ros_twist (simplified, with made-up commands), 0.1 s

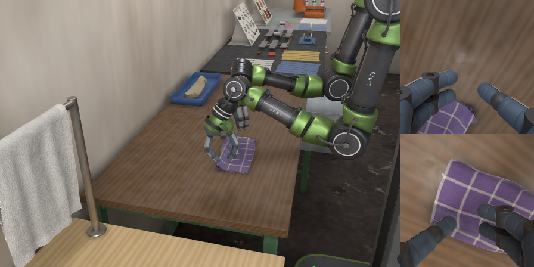R 502 -139 923, -13 7 -99, -55 83 13, 23, tips 0 -21 146, 12 20 147, -12 19 147. L 491 173 952, -13 -1 -99, 93 34 -12, 22, tips 0 20 145, 12 -19 146, -12 -19 147. Base. Camera 224 1233 1585, 28 -85 -45, -96 -30 -3

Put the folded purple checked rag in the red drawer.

right_twist: {linear: {x: -0.074, y: 0.034, z: 0.001}, angular: {x: -0.07, y: -0.22, z: -0.60}}
right_gripper: {position: 0.023}
right_thumb: {thumb_x: 0.000, thumb_y: 0.000, thumb_z: 0.000}
right_index: {index_x: 0.000, index_y: 0.000, index_z: 0.000}
right_middle: {middle_x: 0.000, middle_y: 0.000, middle_z: 0.000}
left_twist: {linear: {x: -0.099, y: 0.103, z: 0.016}, angular: {x: 0.02, y: -0.24, z: 0.11}}
left_gripper: {position: 0.022}
left_thumb: {thumb_x: 0.000, thumb_y: 0.000, thumb_z: 0.000}
left_index: {index_x: 0.000, index_y: 0.000, index_z: 0.000}
left_middle: {middle_x: 0.000, middle_y: 0.000, middle_z: 0.000}
cmd_vel: {linear: {x: 0.000, y: 0.000}, angular: {z: 0.00}}
